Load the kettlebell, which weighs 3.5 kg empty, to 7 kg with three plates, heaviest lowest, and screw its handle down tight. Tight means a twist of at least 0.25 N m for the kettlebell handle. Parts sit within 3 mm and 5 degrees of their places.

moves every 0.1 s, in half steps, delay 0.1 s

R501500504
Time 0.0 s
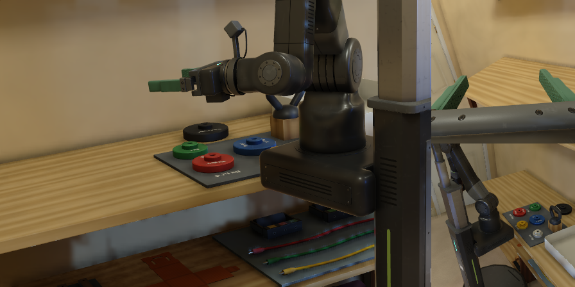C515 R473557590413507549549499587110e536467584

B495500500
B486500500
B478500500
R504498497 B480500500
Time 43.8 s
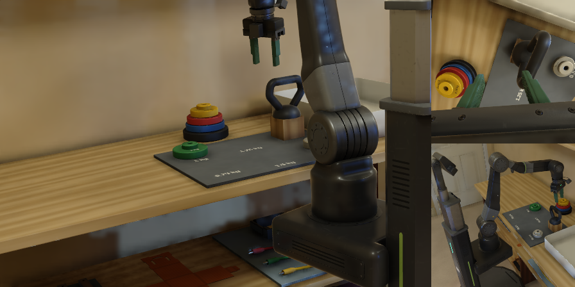C515 R537578747504599510572504430057e552496653

R552494479491536505500
R542498482493534505500
R532504485492530503497
R519506489494520503497
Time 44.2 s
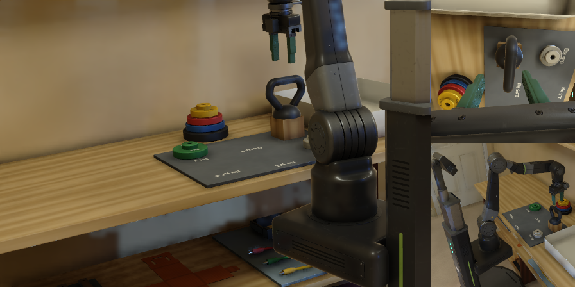C515 R547577743501600503554502416057e555496652

R511506492496512503497
R505502495
R502500498500502500500
hold
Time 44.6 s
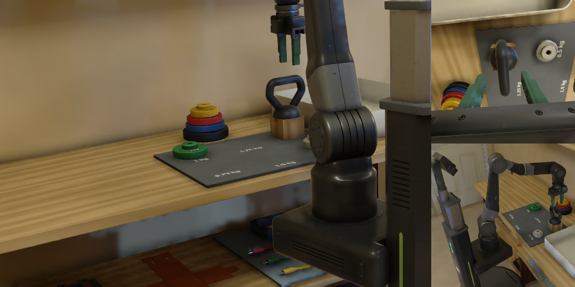C515 R550578742500600500544500410054e555496652

hold
R493506495
R487518492
R483532490500502500500
R483542492
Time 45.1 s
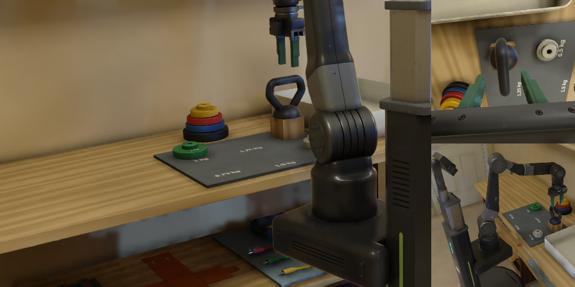C515 R548581741500600500544500410054e555496652

R489548493
R495550495
R500540498
R500528498
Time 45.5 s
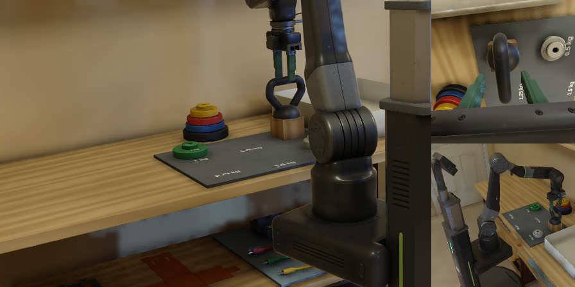C515 R546592740500600500543500410054e553497655

R500514498
hold
hold
R500496498500500500460
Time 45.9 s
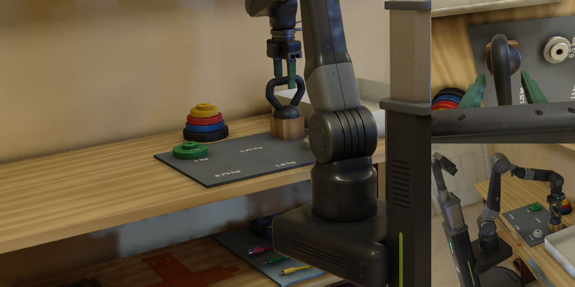C515 R546595740500600500543500410054e553497656

R500498498500500500460
R500498500500500500460
hold
R502498498500500500475
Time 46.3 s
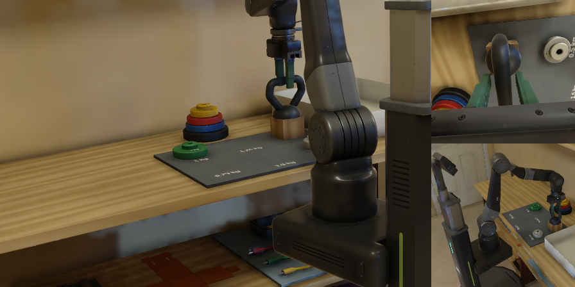C515 R546594740500600500543500410027e553497656

hold
hold
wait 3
R500488498
R500474498
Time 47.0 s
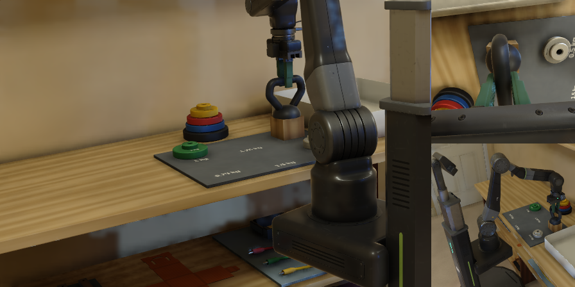C515 R546594740500600500543500410022e553497656

R500450498
R498432498
R492414499
R478410501
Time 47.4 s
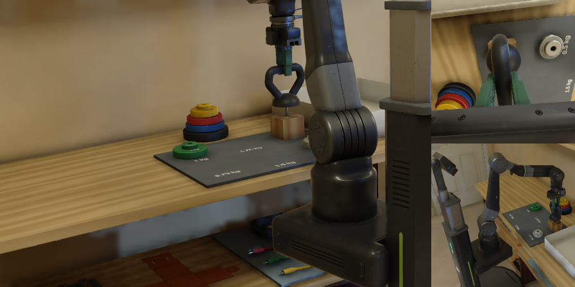C515 R545584740500600500543500410022e554496653

R448432503
R420462507
R405478511
R407480511
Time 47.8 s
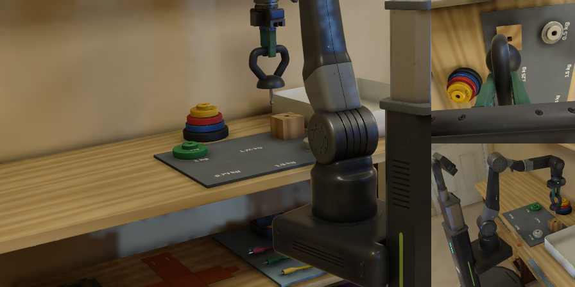C515 R533572742500600500543500410022e552496652

R418482507
R430484506
R452488503
R470490502
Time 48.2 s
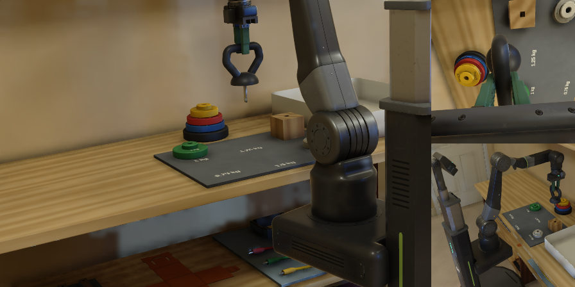C515 R516569744500600500543500410022e545498656

R486492500
R494494499
hold
hold
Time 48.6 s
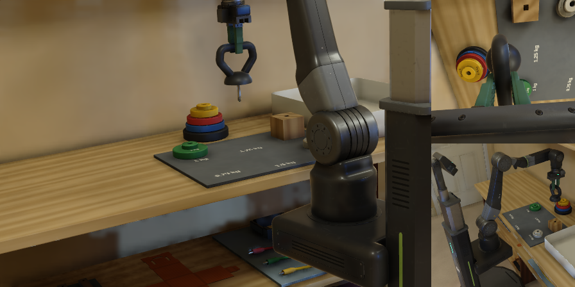C515 R513569744500600500543500410022e543499657

hold
R489496508
R474496518
R454498533
R438496545
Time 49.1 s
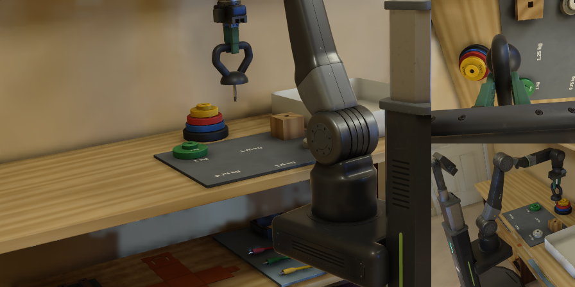C515 R509569747500600500543500410022e542500660

R423496557
R419498560
R428504552
R445510540
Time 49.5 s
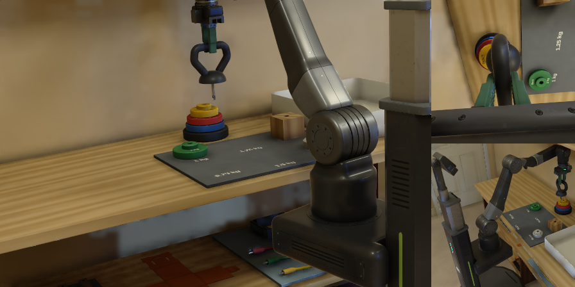C515 R493569760500600500543499410022e531509673

R471514522
R489520506
R500522498
R502524498
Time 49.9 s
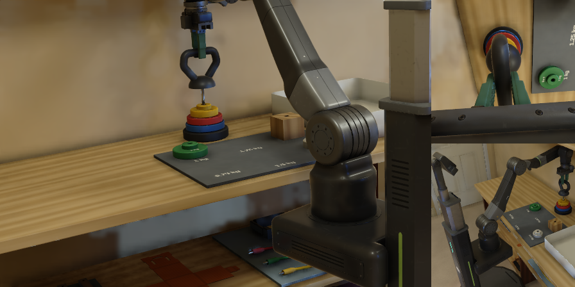C515 R487574764500600500543500410022e525516679

R502536498
R502548498
R502546498
R502534498
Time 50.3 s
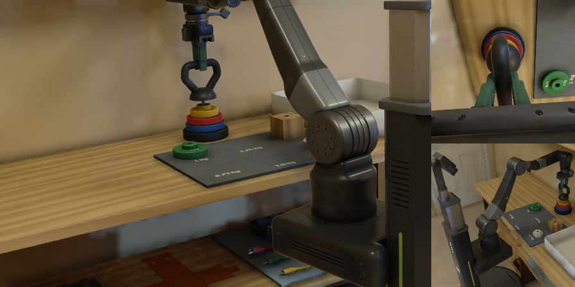C515 R487584764500600500543500410022e525516679

R502516498
hold
hold
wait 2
R500496498
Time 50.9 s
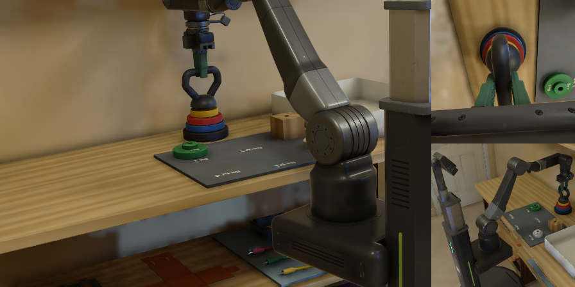C515 R487587764500600500543500410022e524516680

R500500500
R500502500
R502504498500508500500
R500500498502546500500
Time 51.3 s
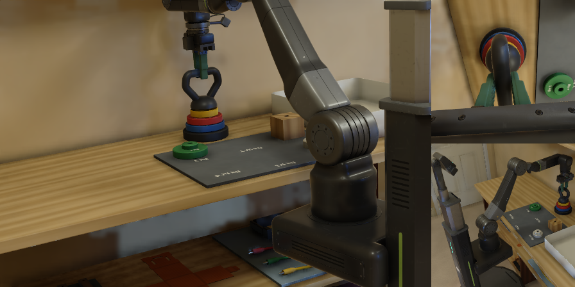C515 R487588764500600500543500410023e524517680

R500500498502586500500
R500500498500606500500
R500500498500612500500
R502500498500612500500
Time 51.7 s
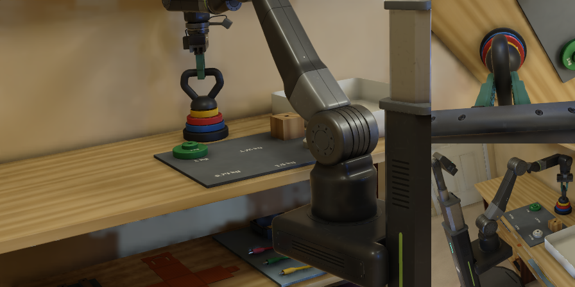C515 R487588764500600500481500402022e524517680

R502500498500612500500
R502500498500612500500
R502498498500604500500
R502492498502564500500
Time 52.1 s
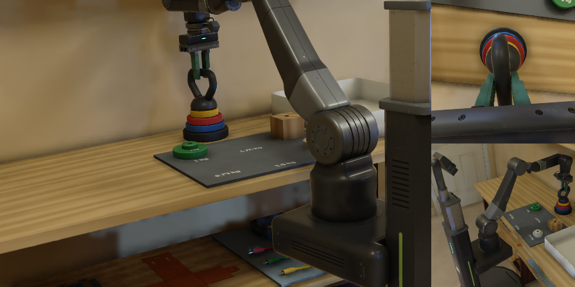C515 R487588764500600500411500455022e524517680

R502488498502524500500
R502486498
hold
hold
R502490498500500500515
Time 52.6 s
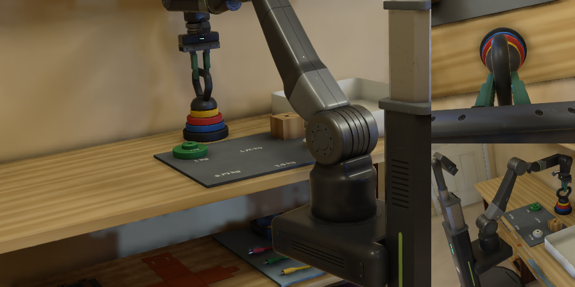C515 R487588764500600500406500465022e524516680

hold
hold
hold
hold
hold
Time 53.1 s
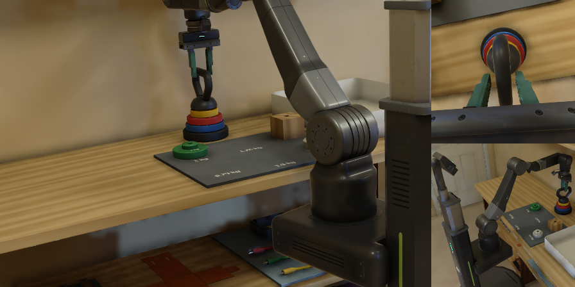C515 R488587764500600500406500465037e525516680

R500492498
R500468498
R520458499502500500470
R555464501
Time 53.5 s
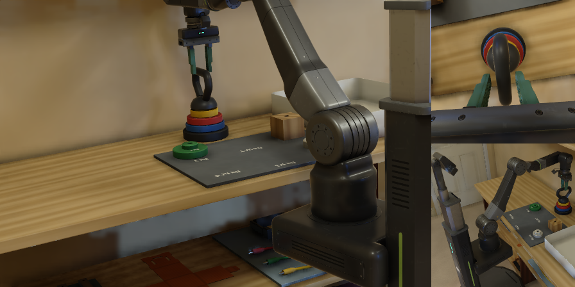C515 R488583764500600500406500465037e525516680

R565492501500500500462
R545532502
R517548492
R503526475500498500500
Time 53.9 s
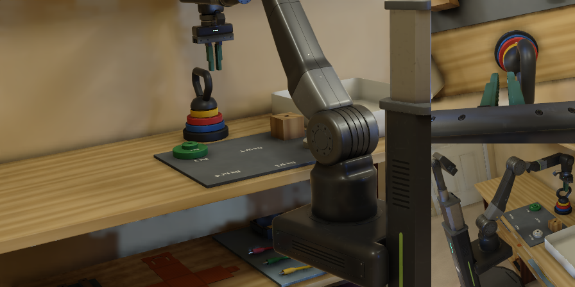C515 R498586764500600500406500465000e530513678

R490502459
R475496451
R456498456500498500500
R435500469
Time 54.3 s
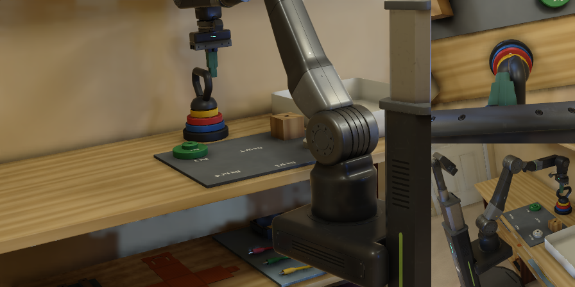C515 R495587757500600501407500464000e530510673

R424500490
R426500520
R444500550500498500500
R469500569
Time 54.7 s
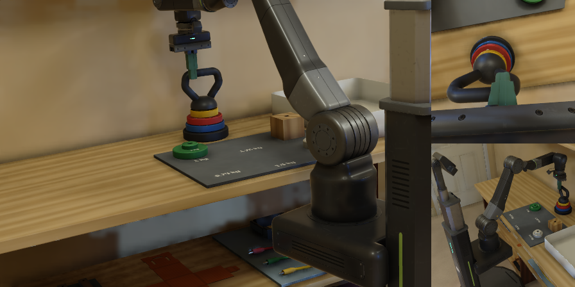C515 R480587758501600500407501463000e523514675

R500500575500498502500
R532498570
R557498551
R574498526502498500500
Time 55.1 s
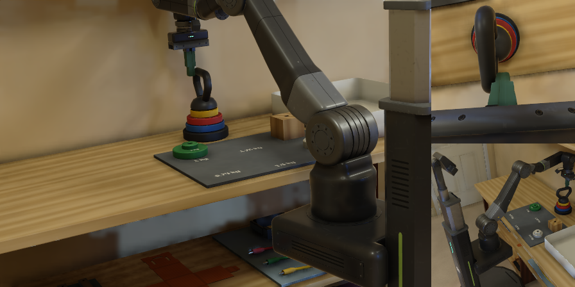C515 R481587773500600500408500462000e518525687

R578498493
R572496464500498500500
R548496439
R522498424
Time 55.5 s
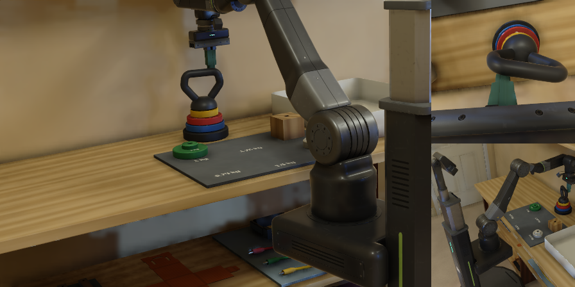C515 R496587770500600500408500461000e527518684

R487500423500498500500
R460498433
R437498456
R423498482500498500500
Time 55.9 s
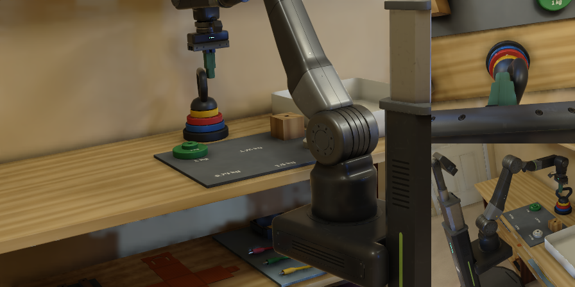C515 R492587755500600500408500460000e530510673

R425500514
R439500543500498500500
R464500563
R492500576
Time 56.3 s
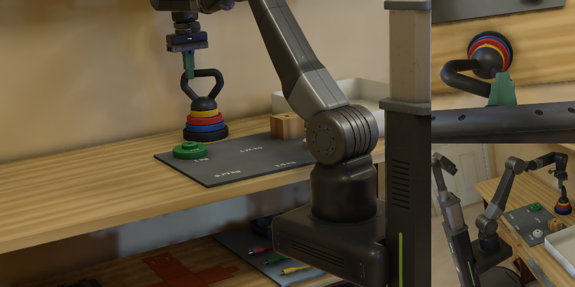C515 R477587762501600500409501459000e519519680

R524500571500498500500
R552498557
R571496531
R581498503500498502500
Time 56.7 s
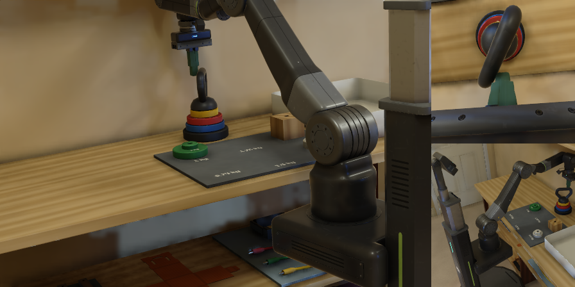C515 R486587774501600500409500458000e521525689

R573498470
R555498444
R528498427502498498500
R497498422
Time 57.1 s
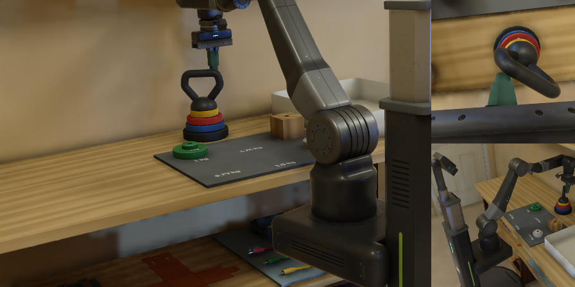C515 R498587767500600500410500457000e528516682

R466498428
R440498448498498500500
R426498476
R422500509
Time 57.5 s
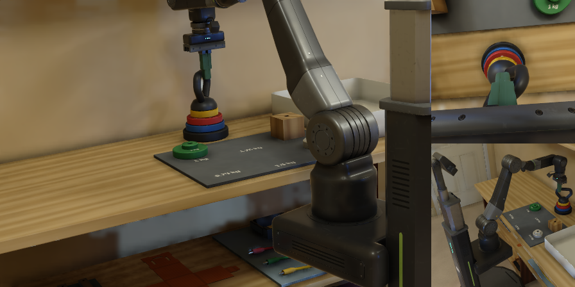C515 R489587754500600500410500456000e529510672

R436500537500498500500
R456500561
R486500573
R518500574500498502500
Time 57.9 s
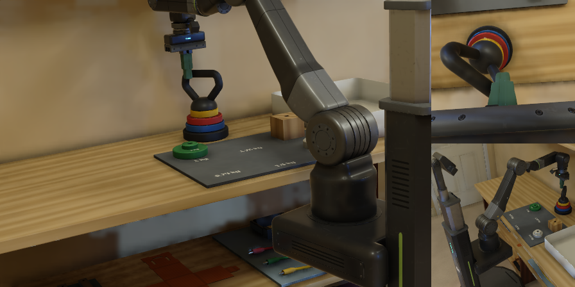C515 R477587764501600500411501455000e519519680

R547498560
R568498539
R578498509502498500500
R578498477
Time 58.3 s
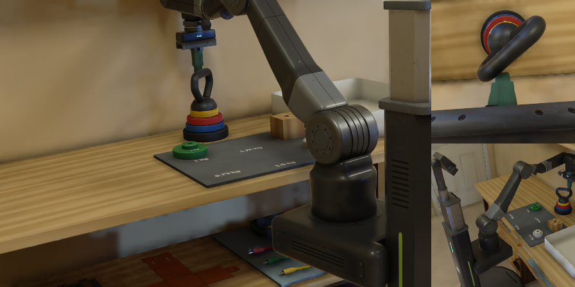C515 R487588775500600500411500454000e521525689

R560496449
R537498430
R502498423500498500500
R472498425
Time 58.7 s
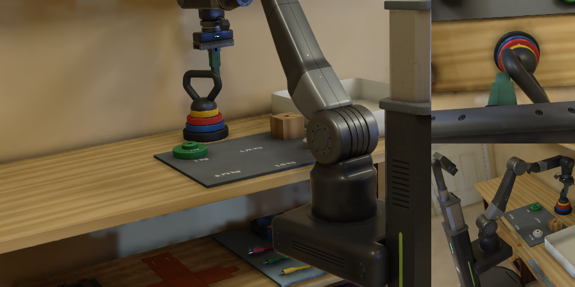C515 R498588764500600501412500453000e530514679

R446498443
R429500467498498500500
R423500500
R430500532500498500500
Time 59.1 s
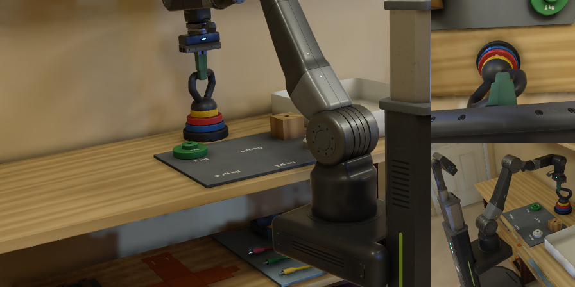C515 R484588755500600500412500452000e525512674

R450500551500498500500
R473500556
R495498553
R508498543
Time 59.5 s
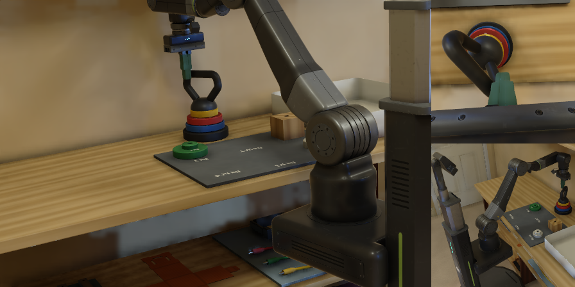C515 R477588766500600500413500451000e518522683

R510490527500498500500
R505474509
R513458492502500500533
R535454477
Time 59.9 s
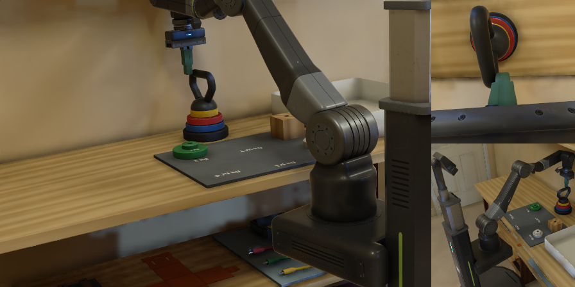C515 R478585770500600500413500450000e517525686

R547462471500500502540
R545480474500500502540
R530494484500500500530
R513498492
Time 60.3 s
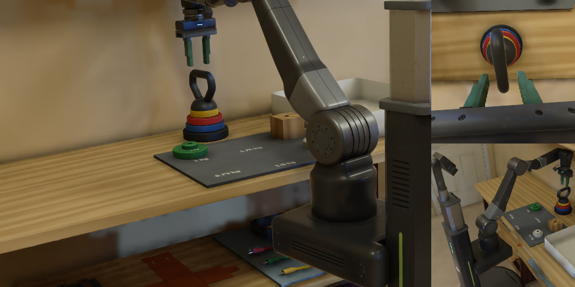C515 R487578765500600500413500451053e524517680

hold
hold
hold
R502508498500496500500
R502518498500492500500
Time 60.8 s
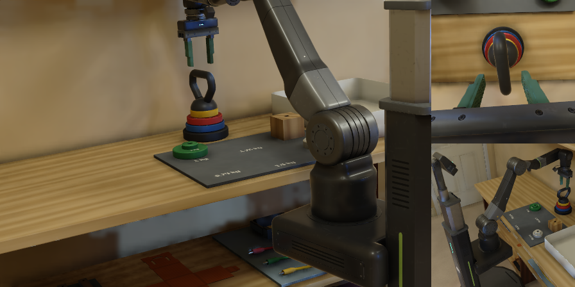C515 R487579764500600500414500450055e525516679

R500534498
R500546498
R500544498
R502530498
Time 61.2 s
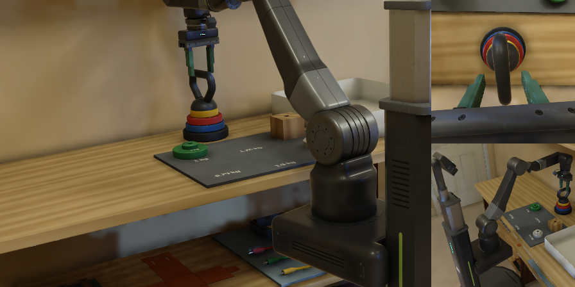C515 R487587764500600500415500448055e525516680

R502514498
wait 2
R500498498500500500460
R500498498500500500460
R500498498500500500460
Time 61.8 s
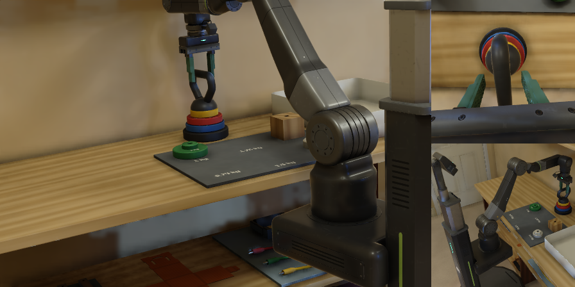C515 R487590764500600500415500448055e524517680

hold
R502498500500500500460
R500498498500500500477
R500498498500506500500
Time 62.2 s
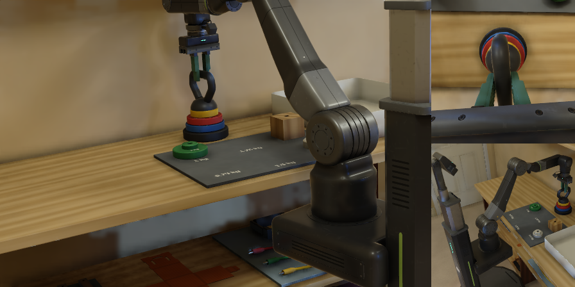C515 R487590764500600500415500448023e524517680

R500498498500540500500
R500498498500578500500
R500498498500596500500
R500498498500598500500
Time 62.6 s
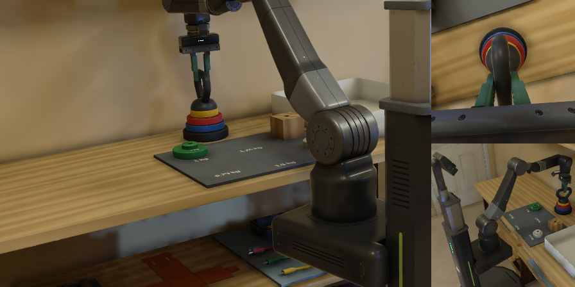C515 R487590764500600500401500483022e524517680

R500498498500598500500
R500498498500598500500
R500498498500598500500
R500498498500596500500
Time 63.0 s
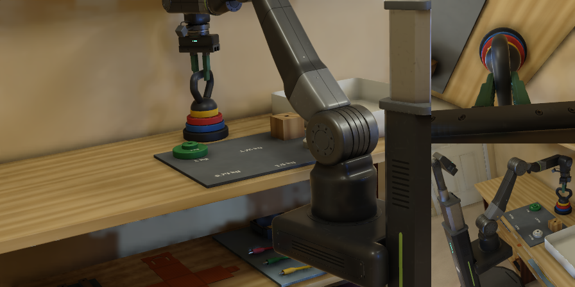C515 R487590764500600500421500561022e524517680

R500498498500592500500
R500498498500584500500
R500498498500562500500
R500498498500540500500
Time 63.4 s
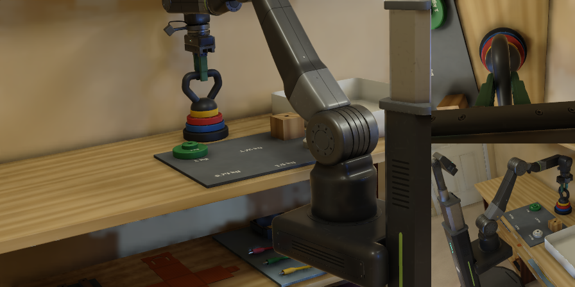C515 R487590764500600500465500594022e524517680

R500498498500530500500
R502498498500528500500
R502498500502522500500
hold
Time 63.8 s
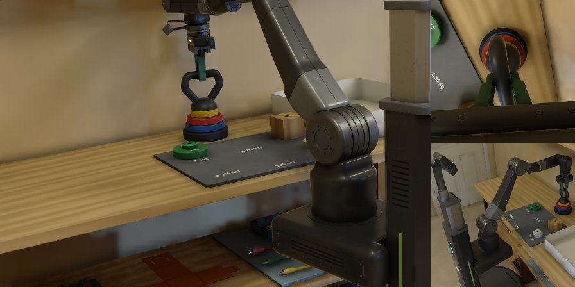C515 R487590764500600500483500599025e524517680

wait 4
R504498499
hold
R504498499500506500500
hold
hold
R504498499500506500540
R504498499500506500540
R504498499500506500540
R504498499500506500540
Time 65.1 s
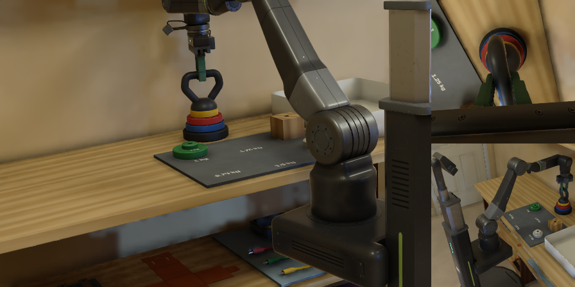C515 R487590764500600500484500599030e524517680

R502498500500504500529
hold
hold
R500498498
R500490498
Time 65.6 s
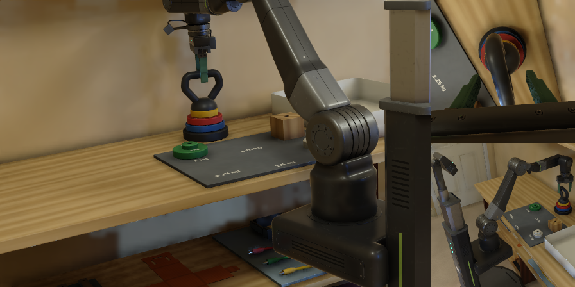C515 R488590765500600500486500599070e524517681

R500476498
R501454496502500502505
R501430496509500505500
R510418483517500510514
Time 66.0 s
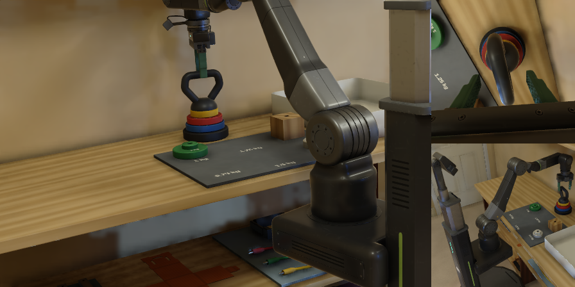C515 R488583765499600501486498599070e526515678

R523418459526500515500
R534436439528500516504
R539462428524500513500
R534484437517500510500
